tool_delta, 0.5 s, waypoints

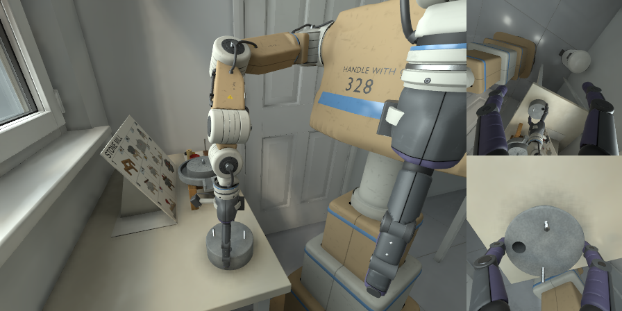R -23 431 411, 0 100 0, 9 0 100, 118, tips 0 -67 147, 0 67 148. L 166 173 173, 0 100 0, -67 0 -74, 126, tips 0 73 146, 0 -72 147. Base. Camera 469, -1 42 91, 100 3 0

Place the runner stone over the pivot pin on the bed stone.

R506512429500500506484t500533502i500448499 L500500500500500500500t500501500i500499500 B500500500
